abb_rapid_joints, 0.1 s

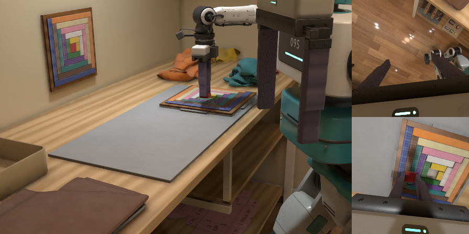R joints 83 112 -78 127 -84 93 48, 248 -473 69, -1 1 -100, -54 -84 -1, 32. L joints -4 125 21 89 126 -103 11, 369 450 301, 0 0 -100, 0 -100 0, 128. Torso joints 272. Base. Camera 620 998 507, -17 -93 -33, -98 19 -2
T_ROB_R: MoveAbsJ [83.2,111.5,-78.5,126.5,-84.1,92.8,48.0], vmax, fine, tool0;
T_ROB_R: g_MoveTo 31.7;
T_ROB_L: MoveAbsJ [-4.4,125.1,21.0,88.9,125.9,-103.4,11.3], vmax, fine, tool0;
T_ROB_L: g_MoveTo 128.0;
Set_torso [272.0];
Set_base [0.0,0.0,0.0];

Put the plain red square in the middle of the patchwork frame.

T_ROB_R: MoveAbsJ [81.9,117.5,-79.4,122.0,-84.8,91.1,41.0], vmax, fine, tool0;
T_ROB_R: g_MoveTo 22.8;
T_ROB_L: MoveAbsJ [-4.5,125.2,21.0,88.9,125.9,-103.4,11.4], vmax, fine, tool0;
